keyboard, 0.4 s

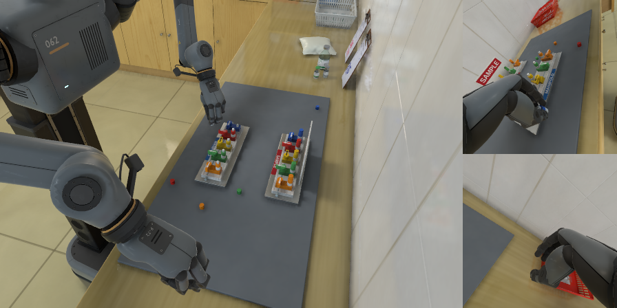R -83 504 248, 1 100 0, 93 -1 -37, 28, tips 17 24 123, 25 68 125, 6 69 124, -13 40 67. L -70 681 897, -1 100 2, -48 -2 88, 7, tips 18 -35 124, 25 -59 124, 6 -59 125, -14 -42 57. Base. Camera 755, 0 69 72, 100 0 0

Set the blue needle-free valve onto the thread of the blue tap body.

L> d43 r19 s12 i1 q39 l1 x7 thumb 1 -2 -1
